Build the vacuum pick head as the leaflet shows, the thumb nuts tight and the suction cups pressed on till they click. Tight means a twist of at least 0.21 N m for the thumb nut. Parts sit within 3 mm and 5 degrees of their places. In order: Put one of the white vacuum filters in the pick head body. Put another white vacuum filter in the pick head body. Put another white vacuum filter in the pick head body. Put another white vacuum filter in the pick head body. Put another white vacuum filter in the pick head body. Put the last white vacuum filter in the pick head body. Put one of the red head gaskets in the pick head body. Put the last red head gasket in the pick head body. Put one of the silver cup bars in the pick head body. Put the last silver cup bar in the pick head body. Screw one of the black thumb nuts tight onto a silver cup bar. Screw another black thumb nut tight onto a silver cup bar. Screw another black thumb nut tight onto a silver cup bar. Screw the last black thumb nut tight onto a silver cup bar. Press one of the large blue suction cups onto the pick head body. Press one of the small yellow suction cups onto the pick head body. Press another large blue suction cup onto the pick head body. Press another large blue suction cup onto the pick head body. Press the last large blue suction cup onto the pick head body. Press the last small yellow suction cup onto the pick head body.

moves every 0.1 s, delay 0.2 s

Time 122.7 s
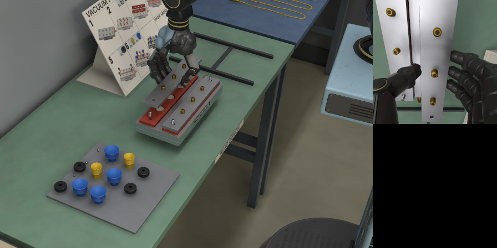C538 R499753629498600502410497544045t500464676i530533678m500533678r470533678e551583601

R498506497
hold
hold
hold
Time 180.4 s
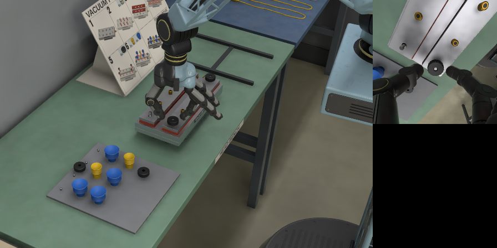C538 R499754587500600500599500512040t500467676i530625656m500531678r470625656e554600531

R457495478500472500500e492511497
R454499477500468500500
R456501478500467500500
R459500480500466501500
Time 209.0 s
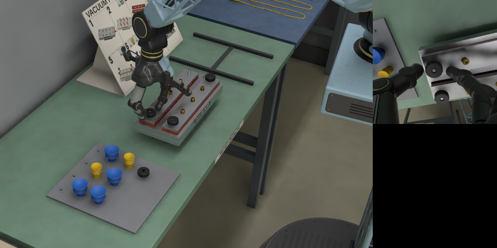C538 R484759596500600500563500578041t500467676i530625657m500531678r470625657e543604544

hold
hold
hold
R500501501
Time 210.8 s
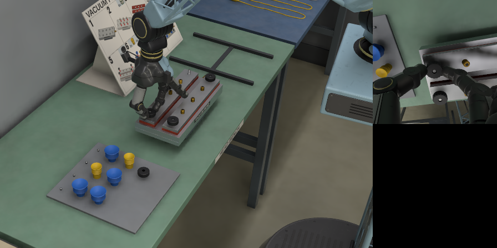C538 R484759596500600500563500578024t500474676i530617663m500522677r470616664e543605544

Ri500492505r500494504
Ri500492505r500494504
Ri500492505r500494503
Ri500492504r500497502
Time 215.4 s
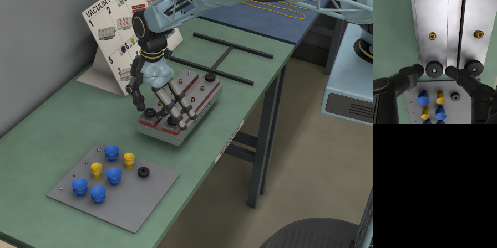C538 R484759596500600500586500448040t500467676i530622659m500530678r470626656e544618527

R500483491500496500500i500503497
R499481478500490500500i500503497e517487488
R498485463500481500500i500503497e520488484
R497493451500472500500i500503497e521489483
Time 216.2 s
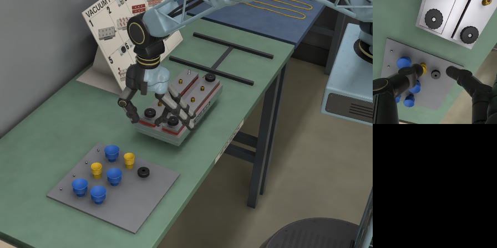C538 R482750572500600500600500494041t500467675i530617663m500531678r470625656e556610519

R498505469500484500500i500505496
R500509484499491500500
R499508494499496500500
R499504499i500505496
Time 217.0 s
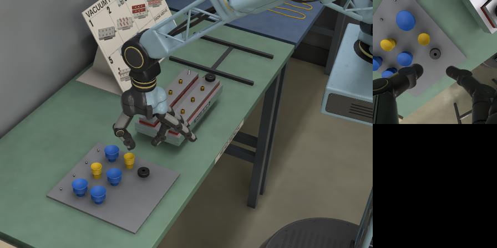C538 R481754554500600500596500528041t500467675i530624658m500531678r470625656e560610514

R502508500i500502498
R503514500
R502518500
R501523500
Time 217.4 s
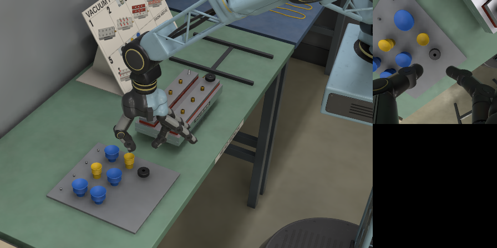C538 R482756554500600500596500528041t500467675i530623659m500531678r470625656e560611514

R500527501i500503497e490517497
R501528501
R501527500
R500522501
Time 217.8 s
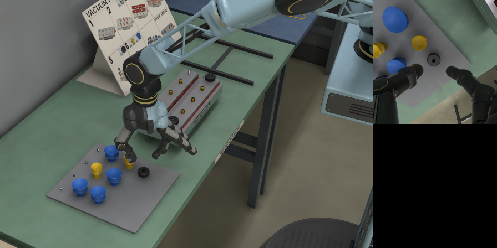C538 R482767554500600500596500528041t500467675i530623659m500531678r470625656e556616514

R500518500
R500514500
R500509500
R500505500
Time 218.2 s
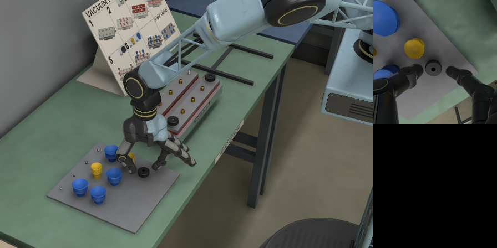C538 R482777554500600500596500528041t500467675i530622659m500531678r470625656e551624514

hold
hold
Ri500502498
Rt500503500m500497500
Rt500507500m500493500
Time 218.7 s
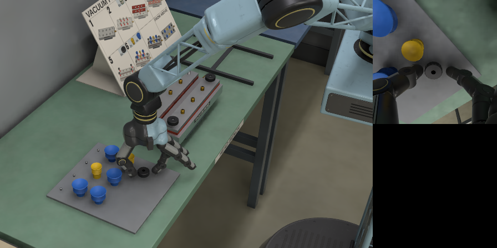C538 R482778554500600500596500528041t500467675i530622659m500531678r470625656e550625514

Rt500510500m500495500
Rt500504500m500495500
Rt500504500m500495500
Rt500501500m500495499r500499501
Rt500506498i500499500m500489496r500494505
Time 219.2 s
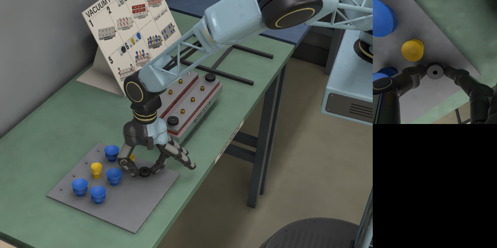C538 R482778554500600500596500528029t500474676i530621660m500525678r470625656e550624514

Rt500510496i500496504m500484494r500493506
Rt500511496i500493505m500484494r500492506
Rt500512496i500493505m500484494r500492506
Rt500511497i500492506r500492506
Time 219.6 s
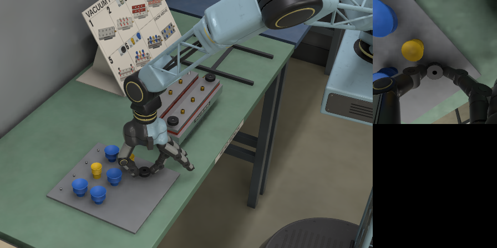C538 R482778554500600500596500528026t500475675i530617664m500523677r470620661e550624514

Ri500492505r500492505
Rr500492505
R500495500i500497502r500492505
R500488500i500495503r500492505
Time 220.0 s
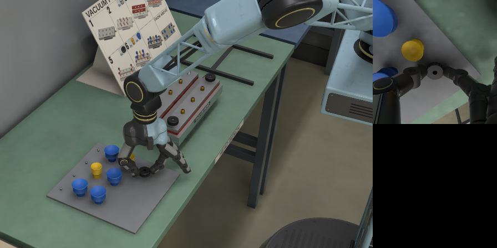C538 R482778554500600500596500528025t500475675i530607671m500523677r470610668e550624514

R501477500m500483494r500492505e511487497
R501467500i500497501r500491504
R501456501i500498501r500494503
R501448503500499500500i500498501r500496502
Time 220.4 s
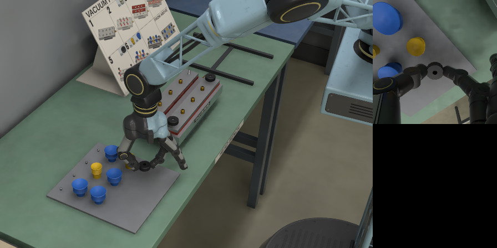C538 R482771554500600500596500528025t500475675i530602674m500523677r470600674e553621514

R505456517500491500500i500496502e514469510
R511474537501481499500
R513489549501474499500
R514496551500470500500
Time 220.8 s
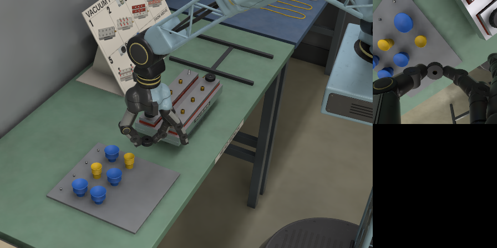C538 R484752559499600500593501537025t500475675i530599675m500523677r470595676e560608516

R515499549500467500500
R514500546500466500500
R513500544501466499500e489486540
R513499543501467499500e491488538
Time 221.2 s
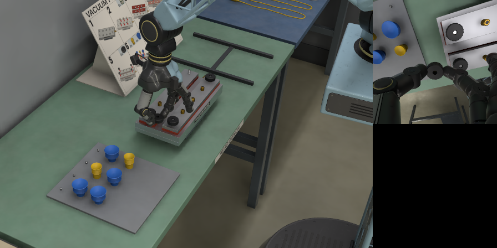C538 R490751581499600500566501575025t500475675i530598675m500523677r470595676e555597534

R512499541500467500500e492487541
R512500540500466500500
R511500540500466500500
R512500540500466500500
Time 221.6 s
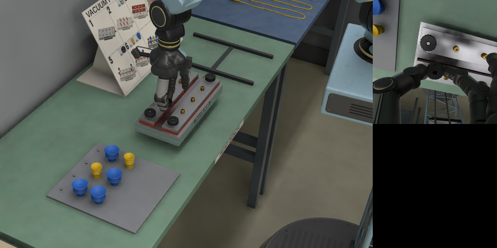C538 R496751601500600500513500599025t500475675i530598675m500523677r470595676e551589557

R512499540500466500500
R512499541501466500500
R513499542501466500500
R513500543500467500500
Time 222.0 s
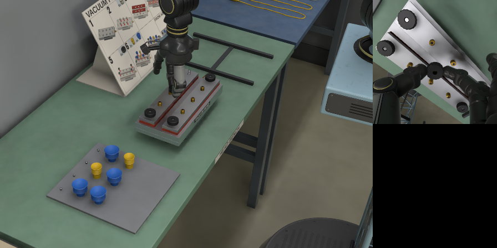C538 R501751617500600500467500595025t500475675i530598675m500523677r470595676e550585573

R513500546500468500500
R514500548500469500500e504497544
R514500546500471500500
R513501541500477500500
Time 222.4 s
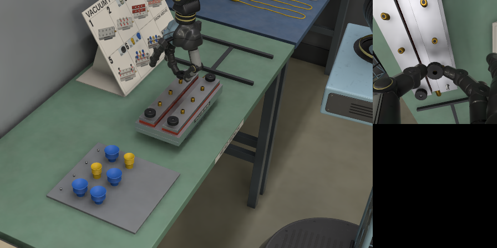C538 R507751636499600500425500567025t500475675i530598675m500523677r470595676e551582593

R510503533500484500500
R505507520500490500500
R502509508501494500500
hold
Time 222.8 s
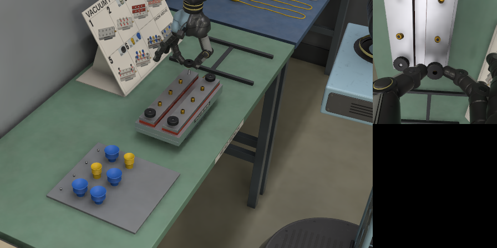C538 R512752653499600499408500540025t500475675i530598675m500523677r470595676e553582610

R501501500
hold
hold
R500500500
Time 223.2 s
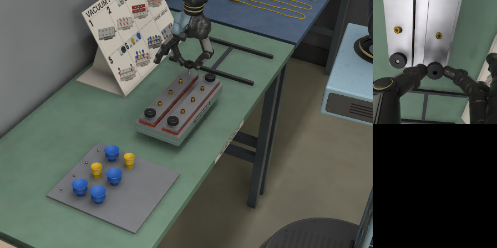C538 R512754654500600500407499536025t500475675i530598675m500523677r470595676e552584613

R501502500
R501505500
R501506500
R501505500
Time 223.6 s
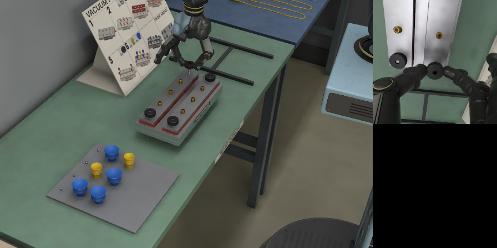C538 R512754654499600500407499537025t500475675i530598675m500523677r470595676e552584613

R501505499
R500505499
R500506500
R500505500
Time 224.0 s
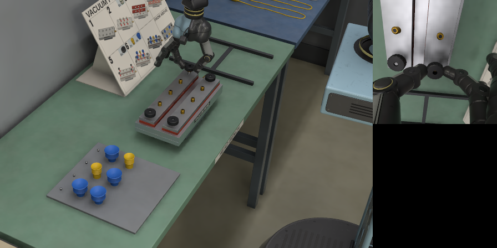C538 R512757654499600500407499537025t500475675i530598675m500523677r470595676e551585614

R500504500
R500499500
R500499501
hold
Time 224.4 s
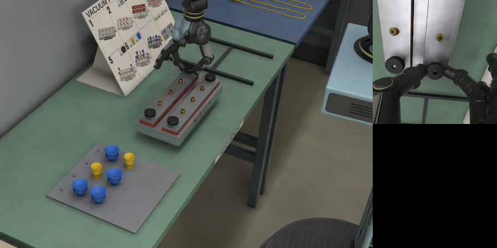C538 R512758653499600500407499537025t500475675i530598675m500523677r470595676e550587615

hold
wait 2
R496500503t500508498i500499500m500488497
R491501504t500502499m500497499
R485501497500500500500t500501500i500501500m500501500
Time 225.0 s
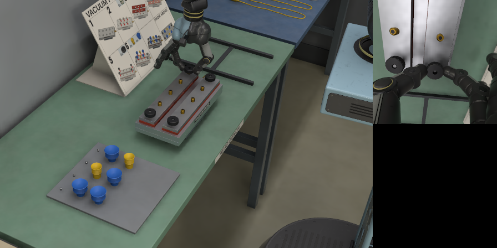C538 R512758653500600500407500537025t500475675i530598675m500523677r470595676e550586615

R480501490t500502499i500501500m500503500
R475502492m500504501
R474501501t500506498m500503500
R479500513t500505498m500505500
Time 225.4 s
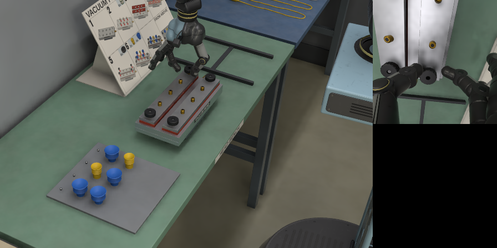C538 R507758651500600500407500537034t500466677i530598675m500523677r470595676e548588612

R486499522t500502498i500510494m500505500r500511494
R497500526t500499499i500515491m500505500r500517491
R508500527500499500500t500497500i500516490r500520488
R517500520t500495502i500515489m500502501r500516489
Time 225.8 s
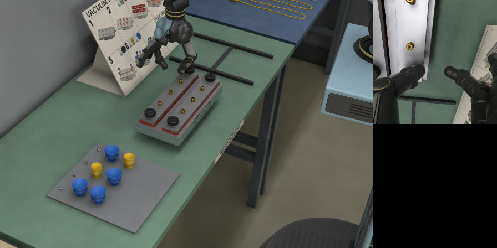C538 R499758656500600500407500537033t500471675i530603673m500528677r470600674e545592612

R522500511t500493502i500512490r500512490
R523500499t500492502i500509493r500509493
R521500489t500492502i500505496
R513500481t500493502i500502498r500503498
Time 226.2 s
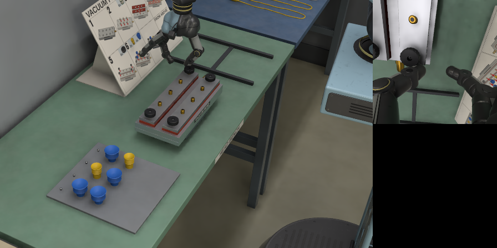C538 R506758663500600500407500537037t500471675i530621660m500531678r470620661e547591619

R503500475
R492500475i500503497
R484500480t500501500
R480500490t500503499i500505496r500501499e490506485
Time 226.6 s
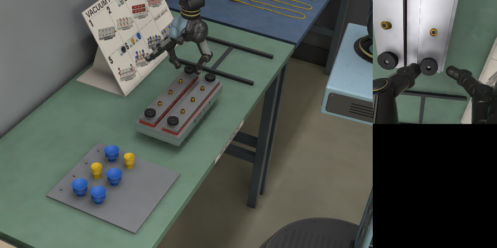C538 R509758654500600500407500536046t500462677i530620661m500531678r470624658e549588615

R478500500t500505499i500505496
R480500511t500506499i500503497
R486500521t500508499r500502498
R497499528t500509498
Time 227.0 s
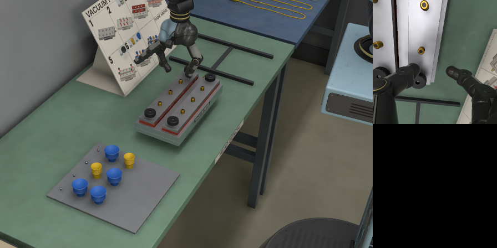C538 R501759651500600500407501536047t500461677i530624657m500531678r470623659e546590611

R509500531t500507498i500503497
R520500524
R523500512t500497501
R521500498t500496501r500503497
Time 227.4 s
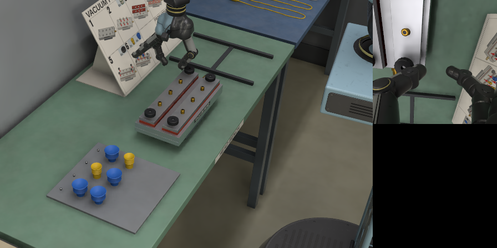C538 R501758662500600500407501537035t500473674i530622659m500531678r470623659e545592615

R520500489t500495501
R513500481t500495501
R503500475t500494501
R491500474t500496501
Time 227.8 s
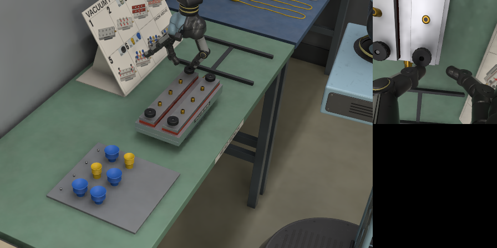C538 R510758660500600500407500536039t500469675i530622659m500531678r470623659e549588618

R483500479
R478500490
R477500500t500504500
R480500511t500506499e492509498
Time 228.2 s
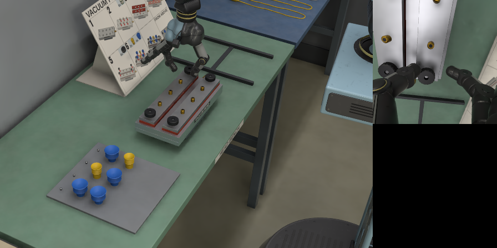C538 R505759651500600500407500536046t500461677i530622659m500531678r470622659e547589612

R485500521t500508499
R496500529t500509498
R508500531t500507499
R519500524
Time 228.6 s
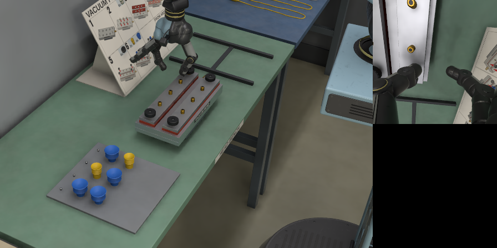C538 R498759654500600500407500537040t500467676i530622659m500531678r470622659e544592611

R523500511t500497501
R521499498t500496501
R519500489t500494501
R512500481t500494501
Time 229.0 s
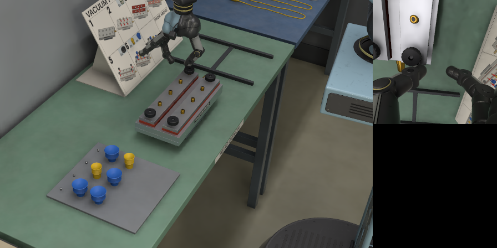C538 R506758663500600500407500537035t500472675i530622659m500531678r470622659e547591619

R503500475t500494501
R491500474t500496501
R483500479
R478500490t500502500
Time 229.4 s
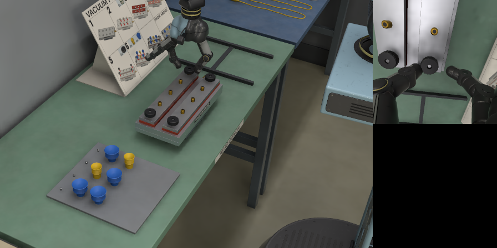C538 R510758655500600500407500536043t500464676i530622659m500531678r470622659e549588616

R477500501t500504499
R479500512t500506499
R485500521
R497500529t500509498
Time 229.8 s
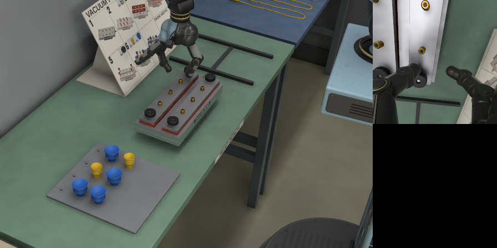C538 R502759651501600499407501536047t500461677i530622659m500531678r470622659e546590611

R508500531e502502515
R518500523
R523500512t500496501
R524499501t500495501
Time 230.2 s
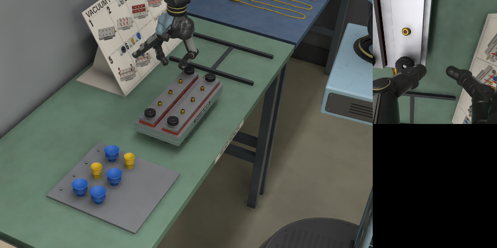C538 R501759661500600500407501537035t500473674i530622659m500531678r470622659e545592615

R526500493t500494502
R517500481
R507500473
R501501480
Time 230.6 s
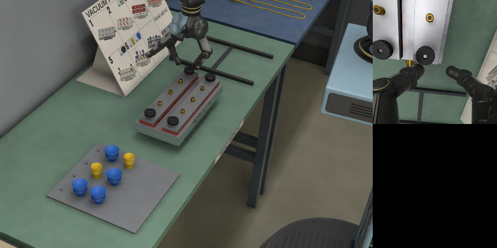C538 R512759661500600500407500537039t500468676i530622659m500531678r470622659e549589619

hold
hold
hold
R497499501
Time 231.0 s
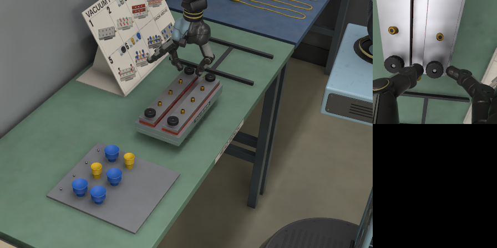C538 R512759654500600500407500536041t500467676i530622659m500531678r470622659e550587615

R492499502
R487499495
R482500487
R477500489t500504499
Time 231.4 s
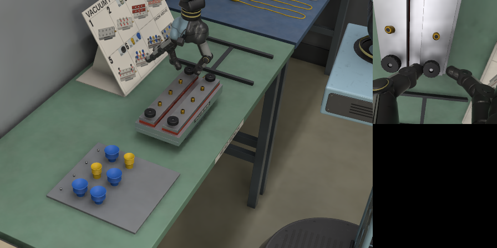C538 R510759654500600500407500536043t500465677i530622659m500531678r470622659e549588615

R475500500
R479500513t500507498
R486500522t500507498
R497500529t500507498
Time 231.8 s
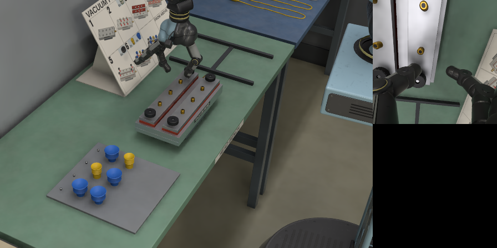C538 R501759651501600499407501537045t500463677i530622659m500531678r470622659e546590611

R508499529e502502515
R518500521
R523500511t500497501
R526499502t500496501
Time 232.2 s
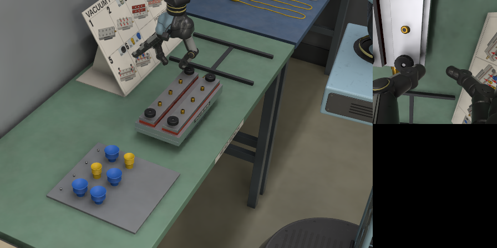C538 R501758662500600500407501537036t500471675i530622659m500531678r470622659e545593616

R526499494
R517500480
R506501472
R501501479
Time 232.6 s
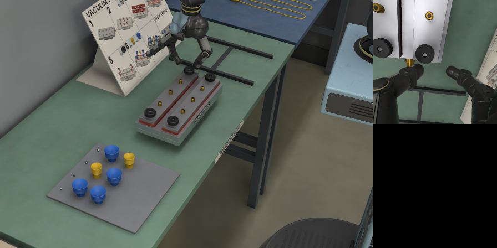C538 R512758660500600500407500536040t500468675i530622659m500531678r470622659e550588619

hold
hold
hold
R499500499500478500500
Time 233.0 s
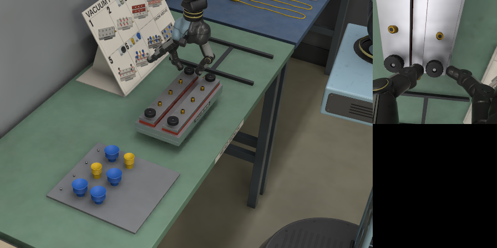C538 R512759654500600500407500536040t500468675i530622659m500531678r470622659e550587615

R500499499500456500500
R501499501500449500500
R500499500500449500500e510497520
R500500499500449500500
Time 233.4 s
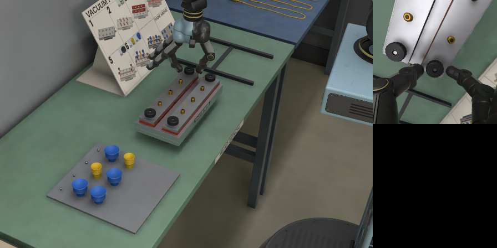C538 R512759654500600500400500494040t500468675i530623659m500531678r470622659e552586620

R500500499500449500500
R501500500499449500500
R501500500499449500500
R501501500500449501500e510501521
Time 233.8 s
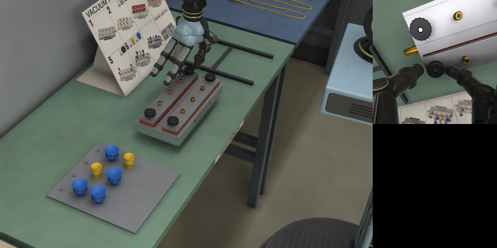C538 R512758654500600500434500425040t500468675i530623659m500531678r470622659e557585629

R500501499500453501500
R500500499500471500500
hold
R500500500
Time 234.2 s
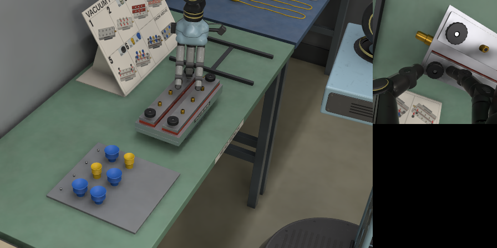C538 R512759654500600500501500400040t500468675i530623659m500531678r470622659e561586638

hold
Rt500501501i500502498m500498500r500502498
Rt500504501m500494500
Rt500508500m500491500
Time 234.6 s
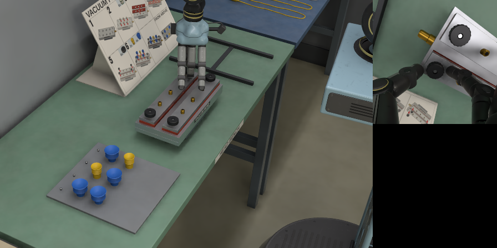C538 R512759654500600500503500400040t500468676i530622659m500530678r470622659e562586639

Rt500510500m500489500
Rt500505499m500498499
Rt500505498i500502498m500489496r500502498
Rt500514494i500498501m500476489r500499501
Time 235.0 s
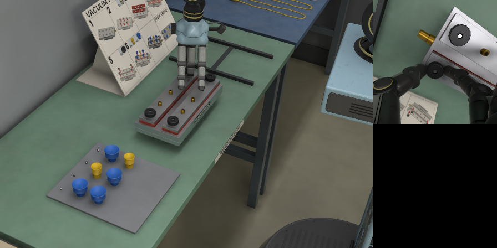C538 R512759654500600500503500400029t500474676i530622660m500526679r470621660e562586639

Rt500522491i500495504m500464483r500495504
Rt500521491i500493505r500492506
Rt500522491i500495504m500464484r500492506
Ri500497502r500492506
Ri500499500r500492505
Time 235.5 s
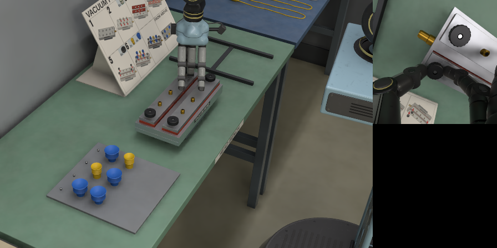C538 R512759654500600500503500400025t500475675i530613667m500524678r470616664e562586639

hold
Ri500496502r500498501
Ri500493504r500495502
Ri500509494r500508494
